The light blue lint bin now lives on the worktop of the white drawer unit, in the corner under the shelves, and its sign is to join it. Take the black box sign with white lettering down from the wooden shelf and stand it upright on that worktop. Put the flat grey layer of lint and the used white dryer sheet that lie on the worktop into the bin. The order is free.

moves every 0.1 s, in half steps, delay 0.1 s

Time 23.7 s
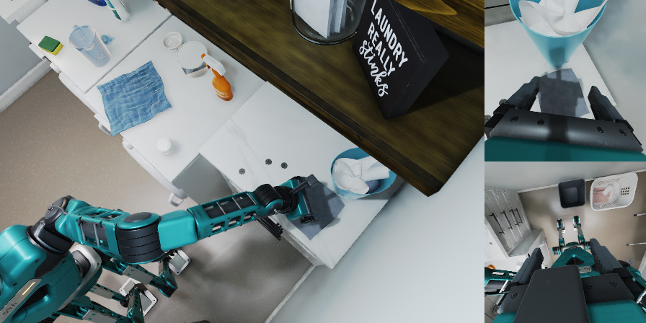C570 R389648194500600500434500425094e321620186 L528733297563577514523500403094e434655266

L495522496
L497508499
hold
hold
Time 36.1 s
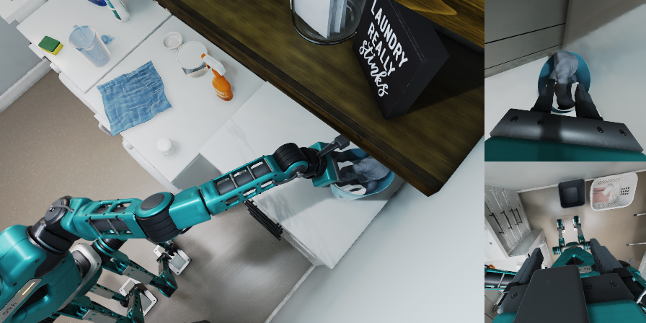C570 R389648194500600500434500425094e321620186 L546701311572569512517500401040e439662277

L470492498505490479500
L478500500504494487500
L489502501502496495500
hold
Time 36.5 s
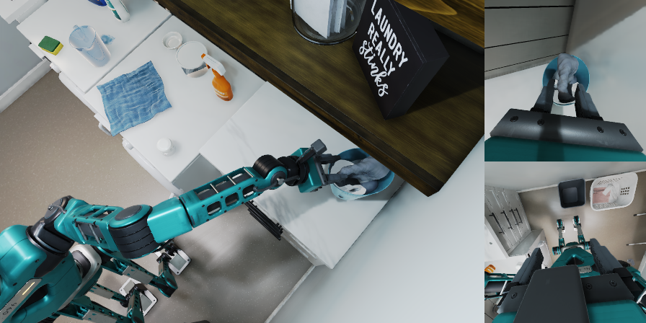C570 R389648194500600500434500425094e321620186 L540699310579558518523500403040e432650269

hold
hold
hold
L510502502500502500490
L522504504501502497479
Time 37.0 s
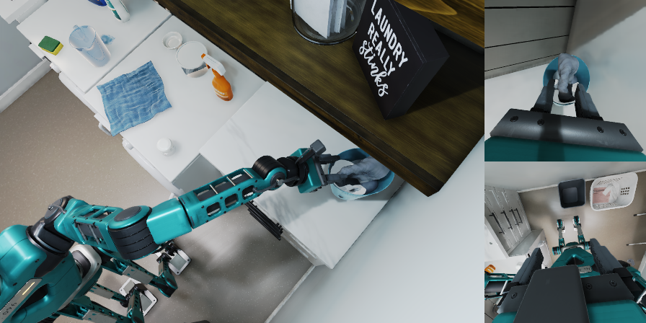C570 R389648194500600500434500425094e321620186 L540699310579558519523500403040e432650268

L538508508500504496500
L552508509501506493481
L559510510501506493500
L560510508501508493500
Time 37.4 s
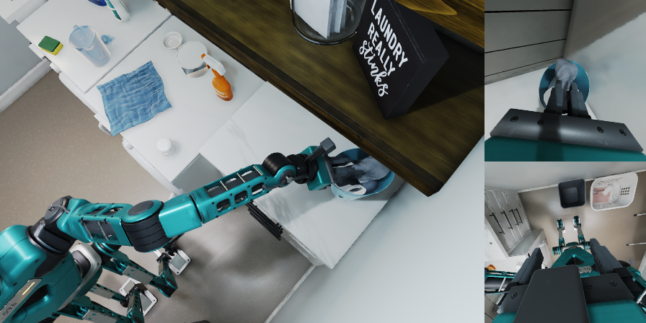C570 R389648194500600500434500425094e321620186 L548700311582555517520500402011e437657273

L553514507
L541518506501506497500
L521528503499504503500
L503538501498502510500
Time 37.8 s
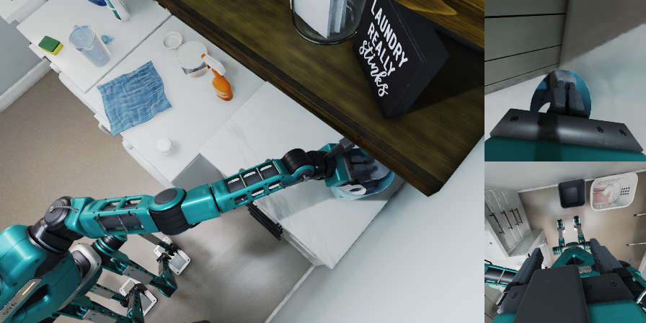C570 R389648194500600500434500425094e321620186 L559704313584553513515500401009e443673283

L495542498497502513500
L491544500497500513500
L487542497498500514497
L483536497498500514500
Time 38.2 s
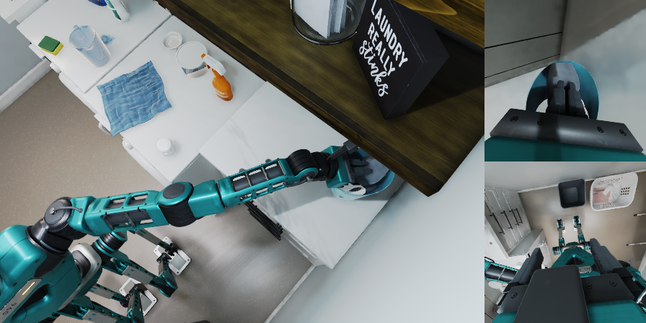C570 R389648194500600500434500425094e321620186 L559713313579560512515500401009e444679287

L479534497497500517500
L479530495497500517506
L483520497498500514500
L486508498497500508500
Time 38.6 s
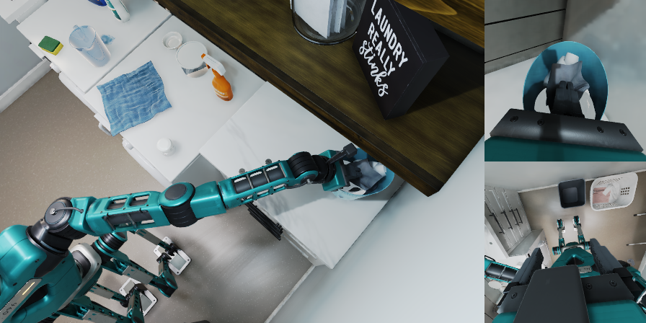C570 R389648194500600500434500425094e321620186 L555720312571569511515500401002e444681287

L487484497498498501500
L487460496500498496500
L485442497503498492500
L482434500503496489515
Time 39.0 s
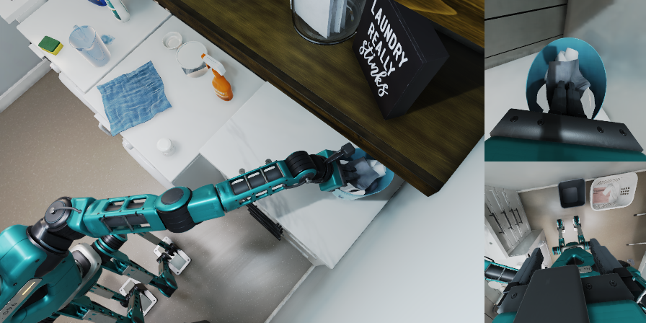C570 R389648194500600500434500425094e321620186 L552717311570571510516499401006e444675283

L477434498503494489500
L469438496503494487518
L454444494503490480500
L442454496506486477500
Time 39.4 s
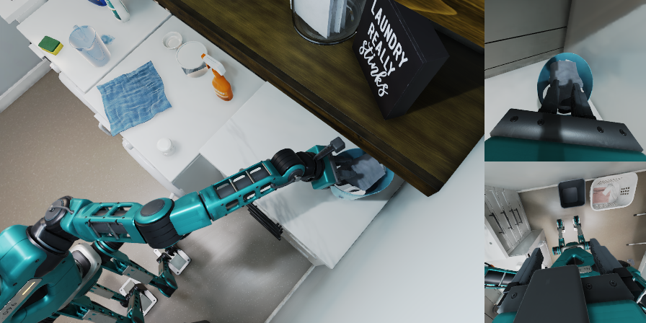C570 R389648194500600500434500425094e321620186 L547703311576564514519500402030e438660273

L446468496506486481500
L462482499505490488500
L482494500502496495500
hold
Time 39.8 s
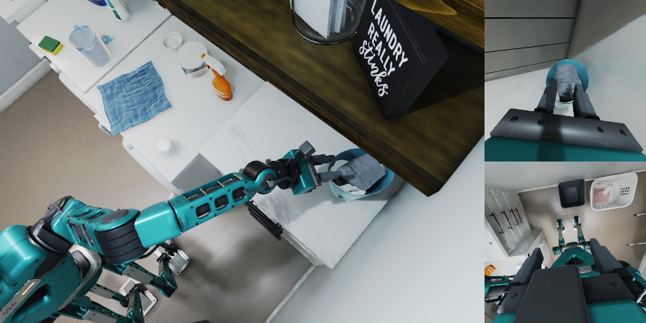C570 R389648194500600500434500425094e321620186 L536695310582551524528500404033e427645266

hold
L500502500
hold
L497498499502498499528
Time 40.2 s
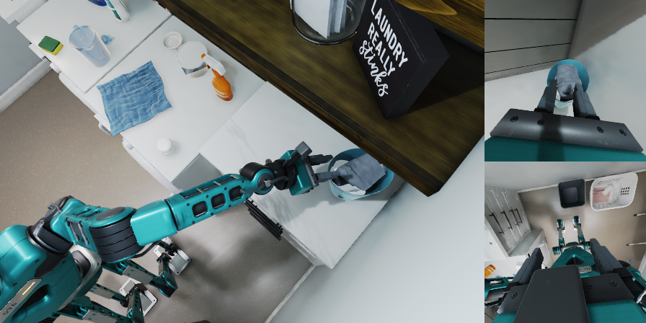C570 R389648194500600500434500425094e321620186 L535695310583551524528500404033e427643267

L495494496503494496500
L491488491503490492540
L487482488504484487540e484488477
L482474487507478483540e483508439
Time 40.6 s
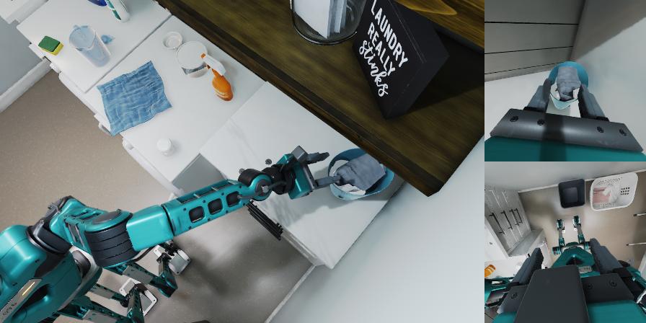C570 R389648194500600500434500425094e321620186 L534693309583547530534500406057e425642265

L479464486511476481533e485532409
L484446486513476478500e481528424
L489428492513478478500e479506459
L494412501515480477500e482488487
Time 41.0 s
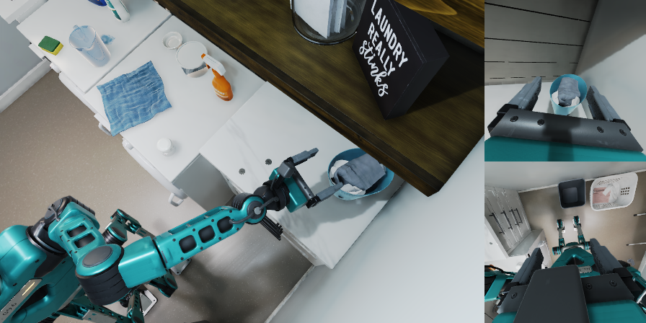C570 R389648194500600500434500425094e321620186 L530683306583530548550501413093e421646250

L500396504517482476500e487482502
L505394504515484477500e493486508
L504406507512486480500
L504426507512490485500
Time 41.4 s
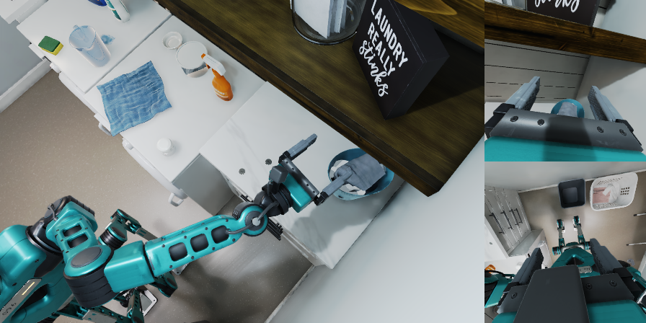C570 R389648194500600500434500425094e321620186 L530661307579510561561500421094e418643249

L502448504508494489500
L501472502504496494500
hold
L502498499502500499500
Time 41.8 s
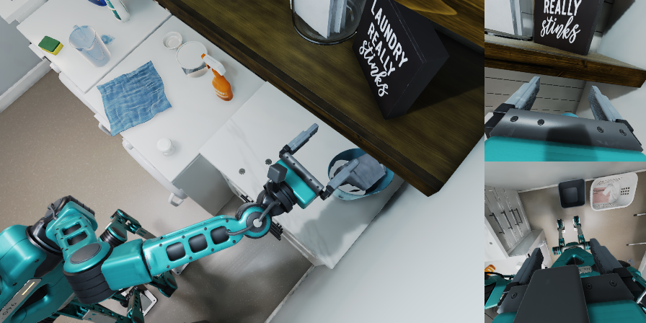C570 R389648194500600500434500425094e321620186 L530651307576501565565500424094e418642251

hold
hold
R500496500 L500498500
R500486500e500488500 L500488500e500486500
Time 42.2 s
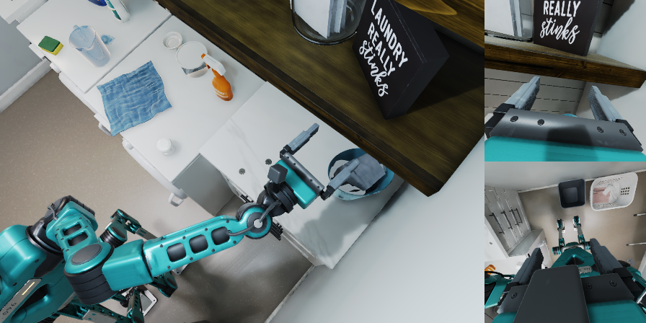C570 R389648194500600500434500425094e321620186 L530651307576501565565500424094e418643250

R500474500e500472500 L500474500e500470500
R500460500e500462500 L498460501e498460501
R500450500e504460503 L498452501e498454505
R500452500e504460503 L500452500e498454505
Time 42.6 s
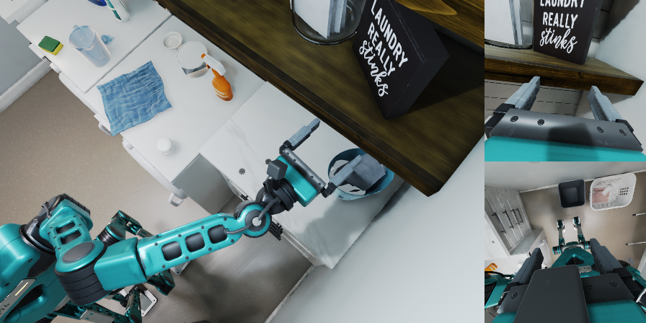C570 R389641194500600500434500425094e321615186 L530644307576501565565500424094e418637251

R500456500e503460501 L501454502e500456504
R500460500e500460500 L500460500e500460500
R500462500e500460500 L500462500e499460498
R500462500e500460500 L500462500e501462497
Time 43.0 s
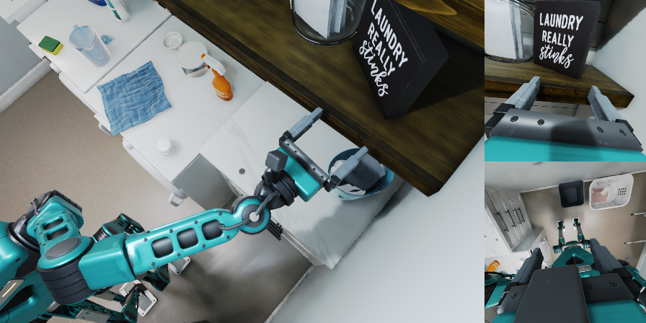C570 R389631194500600500434500425094e322606187 L530634307576501565565500424094e418627252

R500460500e500460500 L500460500e500460500
R500460500e500460500 L502460499e500460500
R500462500e500460500 L500462500e502462499
R500462500e499460498 L500464500e501462497
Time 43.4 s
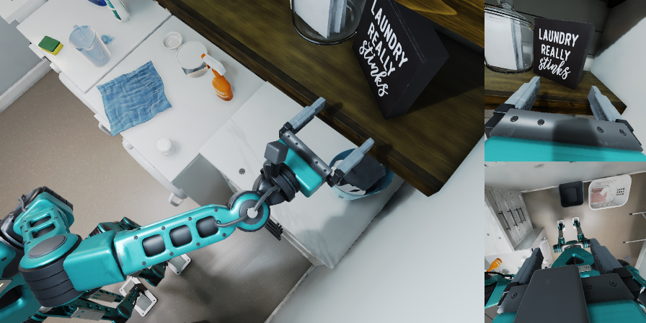C570 R389622194500600500434500425094e322597187 L530625307576501565565500424094e418618252

R500468500e496458497 L500468500e502464495
R500480500e495466498 L500480500e503476492
Le502490495
hold
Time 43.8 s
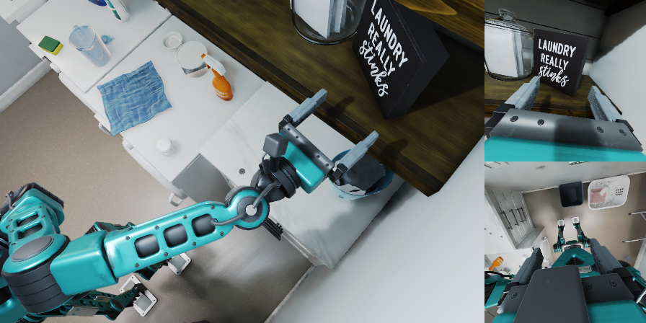C570 R389616194500600500434500425094e321588186 L530619308576501565565500424094e418611250

hold
hold
hold
R500500500 L510500506
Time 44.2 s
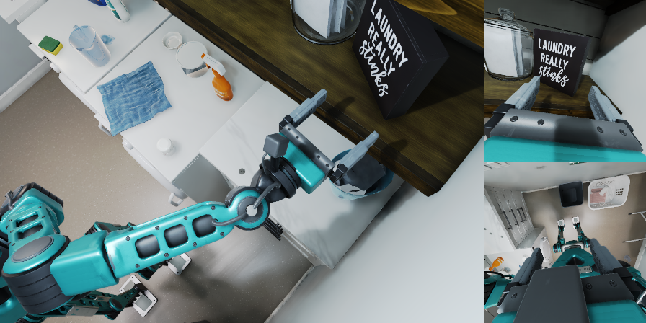C570 R389616194500600500434500425094e321588186 L530619307576501565565500424094e418611250

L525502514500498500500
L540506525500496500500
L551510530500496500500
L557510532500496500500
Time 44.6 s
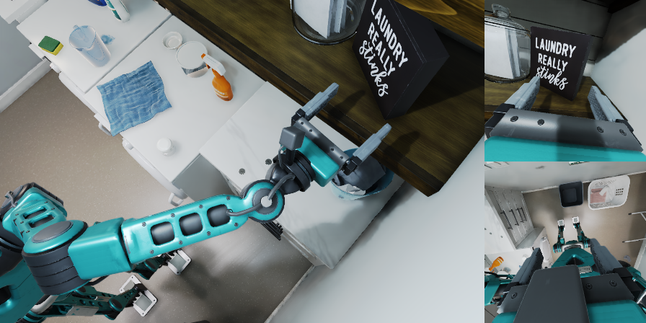C570 R389616194500600500434500425094e321588186 L537620311575501566566500425094e423612256

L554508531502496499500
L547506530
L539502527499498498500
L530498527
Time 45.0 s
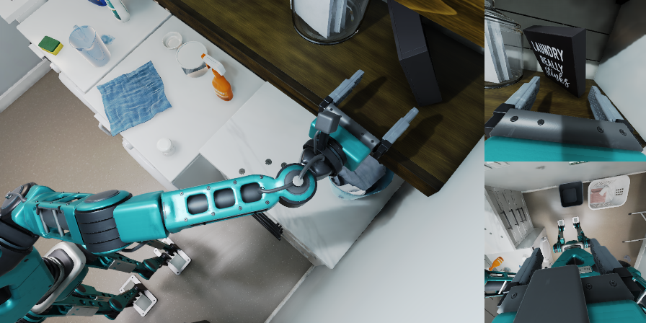C570 R389616194500600500434500425094e321588186 L548622318573500568568500427094e434621269

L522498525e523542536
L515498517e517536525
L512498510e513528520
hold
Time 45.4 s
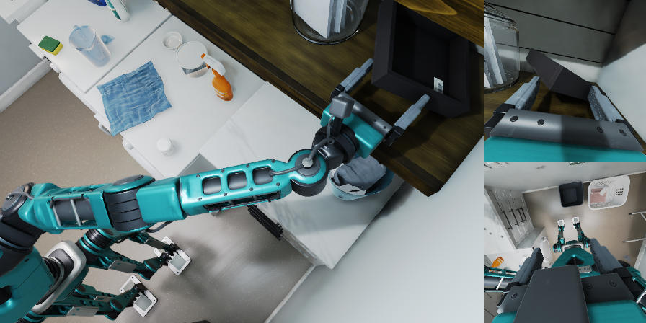C570 R389616194500600500434500425094e321588186 L552622323573501569569500427094e439630278

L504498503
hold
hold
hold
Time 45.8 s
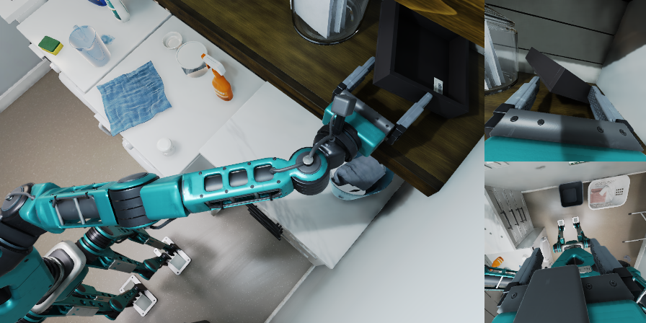C570 R389616194500600500434500425094e321588186 L553622323573500568568499427094e440632280

L501502502500500500497
L503504501497502499493
L504504500496502497500
L504504500495502496492
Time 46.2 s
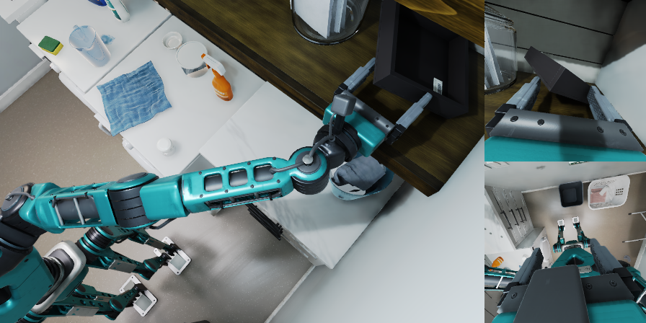C570 R389616194500600500434500425094e321588186 L553622323574500567567498426088e440632280

L503506501495502496500
L504506503496502497496
L505504502496502497500
L505506502494502496496
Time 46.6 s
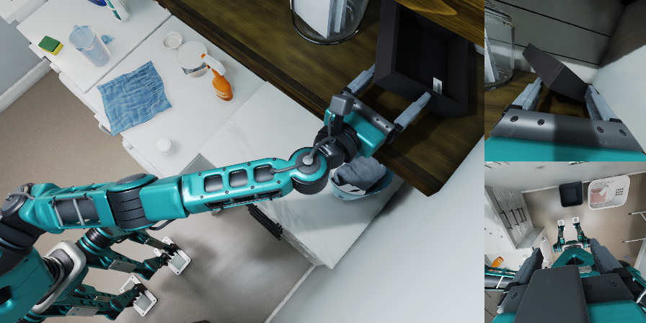C570 R389616194500600500434500425094e321588186 L554622322575500566566494425081e440632279

L505506502494502496500
L504506503495500498500
L502504504496500497500
hold
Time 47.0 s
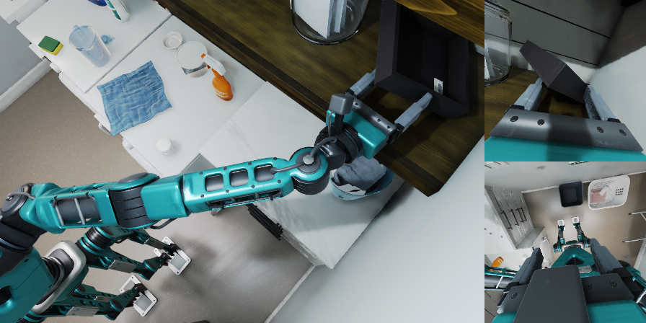C570 R389616194500600500434500425094e321588186 L555623321576500565564489424077e441633280

hold
hold
L499502503497500499500
L499500503494500496500
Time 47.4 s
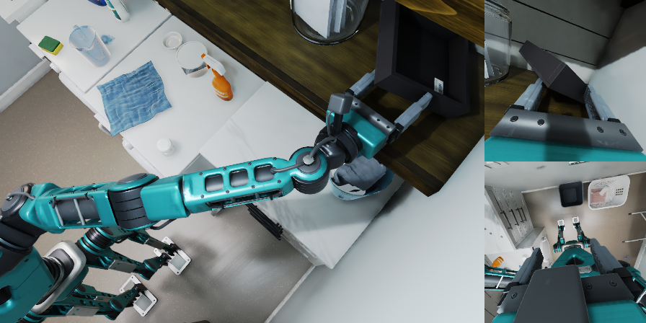C570 R389616194500600500434500425094e321588186 L555623321577500564564488424077e440632279

L500496500489502492500
L499494498486504489500
L498492496484504486500
L496492497481504485500
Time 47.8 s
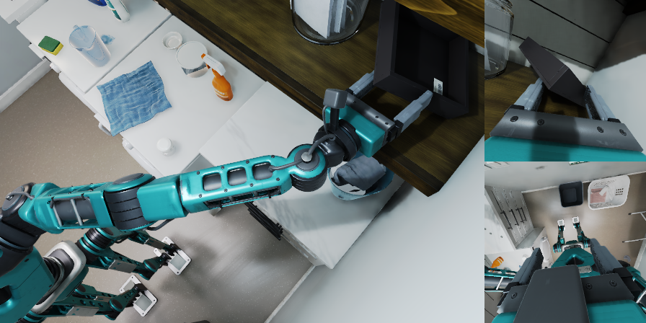C570 R389616194500600500434500425094e321588186 L555622321578500563561478424077e439630279

L496492497478504484500
L497492499477504485500
L496494500477502485500
L496494500475502486497
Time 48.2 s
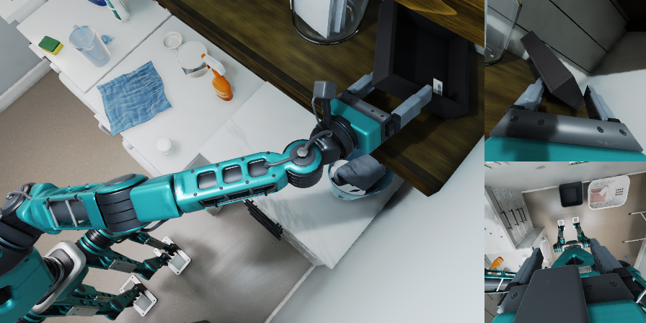C570 R389616194500600500434500425094e321588186 L554620321580502560555458428077e438627278

L496496502476502488500
L495498503476502488500
L496498505474500489500
L496496505474500489496
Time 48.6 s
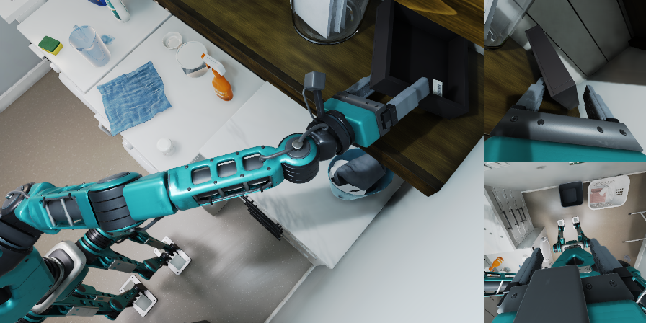C570 R389616194500600500434500425094e321588186 L553620322581505558549439437074e437624278

L494498505474500489500
L494500505475500490497
L496498505475500490500
L496498506475498490497
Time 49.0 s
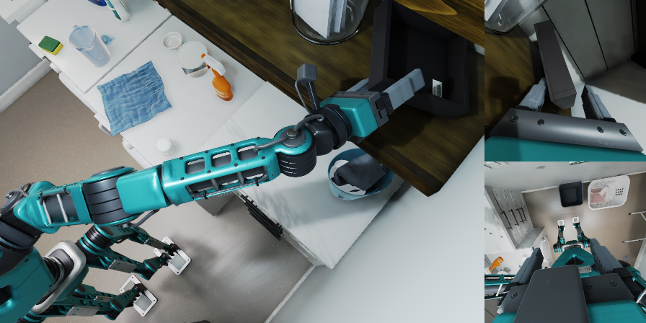C570 R389616194500600500434500425094e321588186 L552619323582511557544424452067e435621279

L496500506475496490500
L495500507472496489497
L495498507473496491500
L496498506475496490496
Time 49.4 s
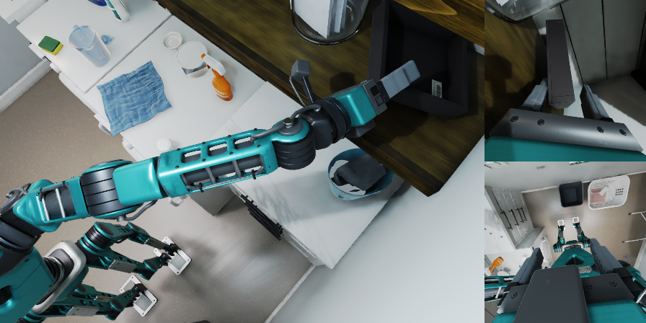C570 R389616194500600500434500425094e321588186 L551620324581516556539413470062e435620282

L496500506475496490500
L496502506474498493500
L496500506479498495500
L498500505485498497500
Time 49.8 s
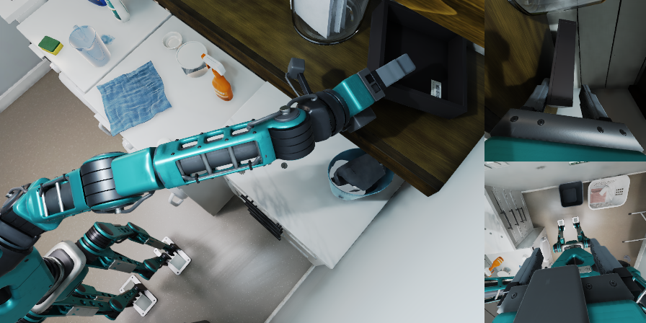C570 R389616194500600500434500425094e321588186 L551620326581523554534407488058e434619285

L499500503492500497500
L500500500
hold
hold
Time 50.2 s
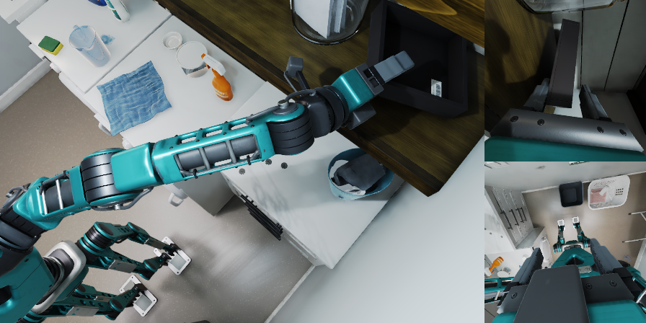C570 R389616194500600500434500425094e321588186 L551620326581524553532406493058e434619286

hold
L500500500500500500460
L500500500500500500460
L500500500500500500460
hold
L500500500500500500460
